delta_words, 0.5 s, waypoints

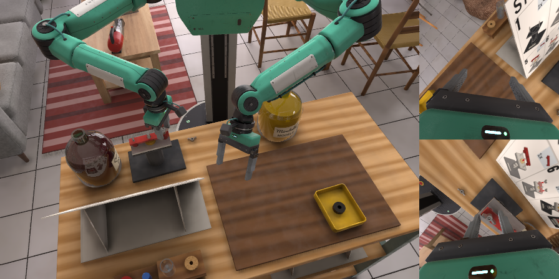R -186 803 631, -1 100 -1, -34 -1 -94, 42. L 43 775 463, -17 84 -52, -73 25 64, 100. Base. Camera 975, -3 81 59, 100 4 0

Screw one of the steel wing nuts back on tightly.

R right 1 up 1 ccw 44 close 42 L right 0 B500500500
